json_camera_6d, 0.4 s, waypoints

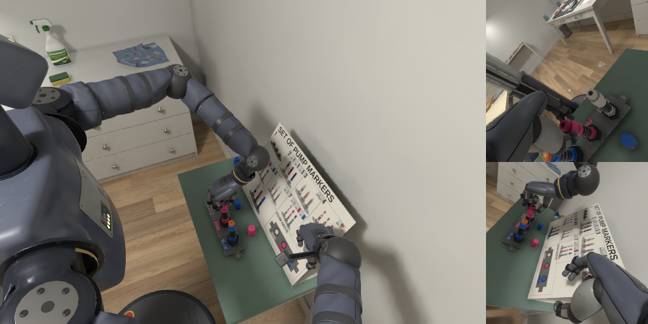R 160 231 772, 3 68 73, -8 -73 68, 45, tips 15 16 124, 23 77 125, 6 77 125, -10 40 66, -22 40 60. L -63 132 975, 2 73 68, 99 -9 6, 17, tips 15 -29 124, 24 -61 125, 5 -60 125, -10 -43 56, -22 -42 51. Camera 929, -3 -68 -73
{"right": {"position": [0.160, 0.231, 0.772], "rotation": [-0.996, 0.078, -0.032, -0.079, -0.729, 0.680], "gripper": 0.045, "thumb": [0.015, 0.016, 0.124], "index": [0.023, 0.077, 0.125], "middle": [0.006, 0.077, 0.125], "ring": [-0.010, 0.040, 0.066], "little": [-0.022, 0.040, 0.060]}, "left": {"position": [-0.063, 0.132, 0.975], "rotation": [-0.109, -0.675, 0.729, 0.994, -0.091, 0.065], "gripper": 0.017, "thumb": [0.015, -0.029, 0.124], "index": [0.024, -0.061, 0.125], "middle": [0.005, -0.060, 0.125], "ring": [-0.010, -0.043, 0.056], "little": [-0.022, -0.042, 0.051]}}

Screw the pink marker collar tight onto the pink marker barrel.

{"right": {"position": [0.160, 0.231, 0.773], "rotation": [-0.996, 0.078, -0.032, -0.079, -0.729, 0.680], "gripper": 0.045, "thumb": [0.015, 0.016, 0.124], "index": [0.024, 0.076, 0.125], "middle": [0.006, 0.077, 0.125], "ring": [-0.010, 0.040, 0.065], "little": [-0.021, 0.039, 0.059]}, "left": {"position": [-0.062, 0.132, 0.976], "rotation": [0.321, -0.657, 0.682, 0.947, 0.224, -0.230], "gripper": 0.003, "thumb": [0.015, -0.050, 0.117], "index": [0.022, -0.053, 0.122], "middle": [0.005, -0.048, 0.119], "ring": [-0.010, -0.043, 0.056], "little": [-0.022, -0.042, 0.051]}}
